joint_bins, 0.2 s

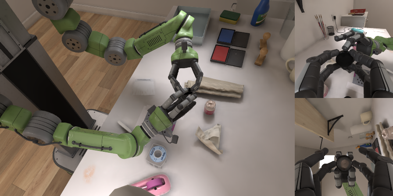R joints -12 -18 66 42 125 -54 103, 613 84 174, 54 80 26, -6 34 -94, 72, tips 18 -45 147, 18 44 147, -18 27 144, -18 -27 144. L joints 16 6 42 74 109 -117 67, 600 106 181, 36 -87 -34, -93 -36 -7, 22, tips 20 20 145, 18 -18 145, -18 -15 145, -18 18 146. Torso joints 565. Camera 703 -299 736, -32 49 -81, 91 39 -12

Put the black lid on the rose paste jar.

128 128 128 128 128 128 128 157 128 128 128 128 128 128 128 134 129 128 122 129 128 128 128 128 128 128 128 12 128 124 126 128 132 124 128 132 125 128 124 124 128
